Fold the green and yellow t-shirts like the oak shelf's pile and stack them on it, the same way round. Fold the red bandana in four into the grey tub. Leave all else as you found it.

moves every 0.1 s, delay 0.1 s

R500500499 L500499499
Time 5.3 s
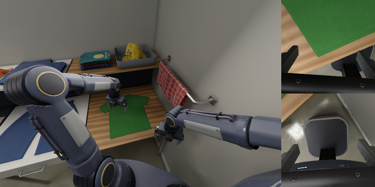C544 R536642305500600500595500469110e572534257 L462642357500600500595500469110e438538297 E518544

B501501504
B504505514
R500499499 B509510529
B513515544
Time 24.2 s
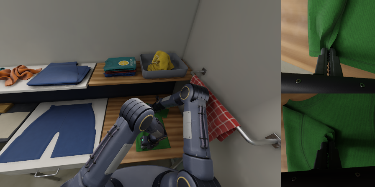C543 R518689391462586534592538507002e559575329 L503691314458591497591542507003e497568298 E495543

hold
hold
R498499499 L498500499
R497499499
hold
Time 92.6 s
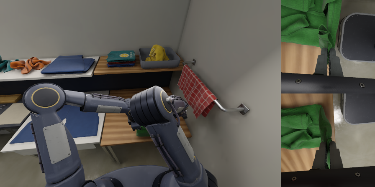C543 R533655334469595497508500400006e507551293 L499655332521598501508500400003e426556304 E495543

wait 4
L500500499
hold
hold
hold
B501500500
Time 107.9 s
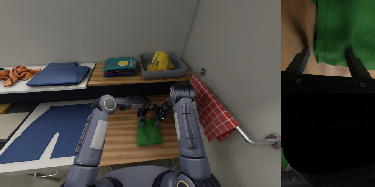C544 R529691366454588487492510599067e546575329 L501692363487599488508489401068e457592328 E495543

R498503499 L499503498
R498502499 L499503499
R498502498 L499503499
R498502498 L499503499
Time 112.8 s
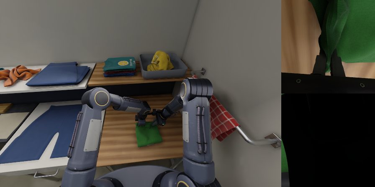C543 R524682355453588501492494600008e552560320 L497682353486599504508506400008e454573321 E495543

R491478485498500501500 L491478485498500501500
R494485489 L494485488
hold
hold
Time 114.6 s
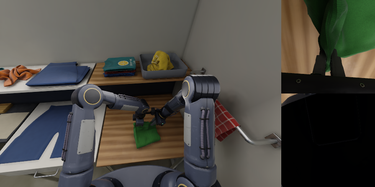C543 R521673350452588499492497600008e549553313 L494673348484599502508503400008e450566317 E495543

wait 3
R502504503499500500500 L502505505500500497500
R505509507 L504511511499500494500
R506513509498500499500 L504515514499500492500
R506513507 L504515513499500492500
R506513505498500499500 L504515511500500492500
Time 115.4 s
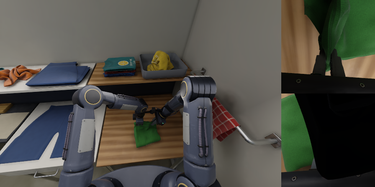C543 R522677352452588497492498600008e549556316 L495677352491600501508502400008e448570319 E495543

R506514504497500499500 L504516510500500492500
R505514503495500498500 L504517508500500491500
R504515502493500497500 L504517507501500489500
R504515501492500496500 L503518506501500488500
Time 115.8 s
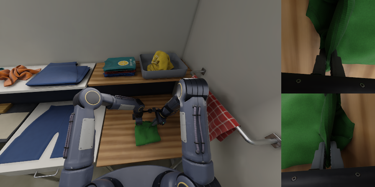C543 R525683354454588493492504600008e548562321 L497684356503600500508500400008e444577323 E495543

R503515500492500497500 L502517505501500489500
R502510500495500498500 L501511503501500493500
hold
R501499499
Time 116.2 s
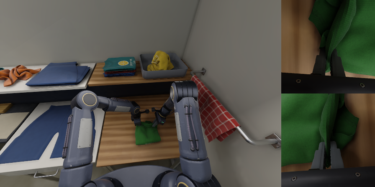C544 R526689355457589484492514599008e544568325 L498691358517599501508500400008e438583324 E495543

hold
R500499499500500500504
hold
R500499500500500500509
hold
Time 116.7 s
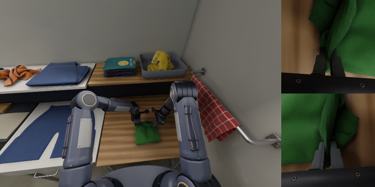C544 R526689355457589483492514599008e544568326 L498691358517599501508500400008e437583325 E495543

R501498500500500500516
R500497500
R501495502500500500513e496499500
R505484505499502499500e495494496
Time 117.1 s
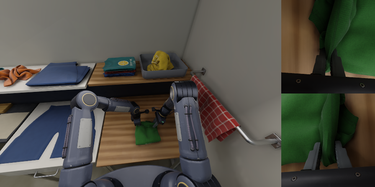C544 R526688355457589483492514599025e544568326 L498691358517599501508500400008e437583325 E495543

R509473509497504498512e496489492
R511468512496505495500e492487490 L500500499
R511472512496505492500
R507483507497503493500
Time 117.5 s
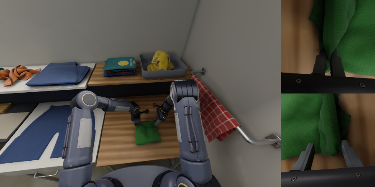C543 R530679359459590482497518598050e542564323 L498691359517599501508500400008e437583325 E495543

R503493502
hold
hold
hold
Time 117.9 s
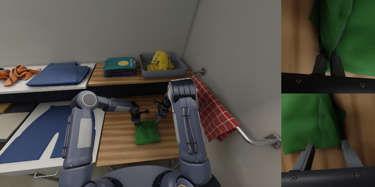C544 R532675361464591481501521598050e540563321 L498691359517599501508500400008e437583325 E495543

hold
R495501509498499501490
R490502518497498502480
R488505520495498502500
R488506516495498502479
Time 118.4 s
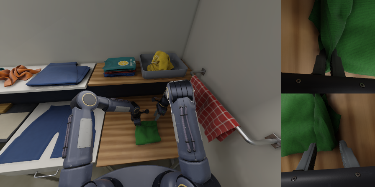C544 R529676366463590477499524597035e539566324 L498691359517599501508500400008e437583325 E495543

R487508512496497502500
R486510509496497502490
R486512505496498501500
R486512502495498501497
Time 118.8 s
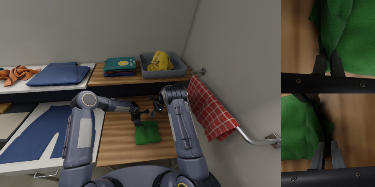C544 R524680371462587470494530595011e538576329 L498691358517599501508500400008e438583325 E495543

R485513499495498501500
R485516495495499501494e490521506
R484519491496500500500
R484521488496500500500
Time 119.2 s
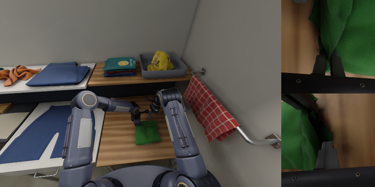C544 R518686370462585463492537592000e535584332 L498691358517599501508500400008e437583325 E495543

R490513492
R496505496499500500500
hold
hold
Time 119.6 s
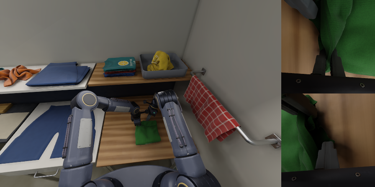C544 R514691368462583460492540591000e532589333 L498691358517599501508500400008e438583324 E495543

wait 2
R500500499
hold
R500501499
R500501499
R500501499
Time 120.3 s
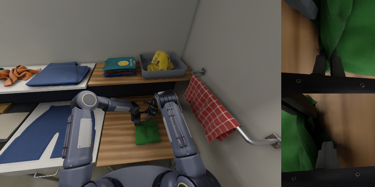C544 R514691368462583460492540591000e532589334 L498691358517599501508500400008e438583325 E495543

R500501499
R500501499
R500501499
R500501499
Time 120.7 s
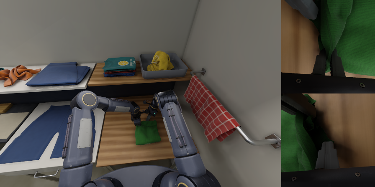C544 R514692368462583460492540591000e532590334 L498691358517599501508500400008e438583325 E495543

R501501499
R504501499
R507501499
R509501498
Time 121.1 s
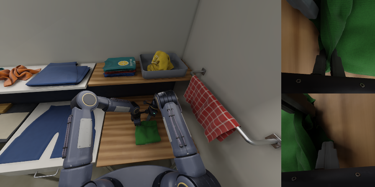C544 R515693368462583460492540591000e533590334 L498691358517599501508500400008e438583325 E495543

R510500498
R510500498
R509501499
R509501499
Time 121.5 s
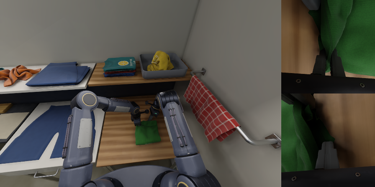C544 R519693368462583460492540591000e535590334 L498691358517599501508500400008e437583325 E495543

R511502499
R512502498
R512501498
R513501497
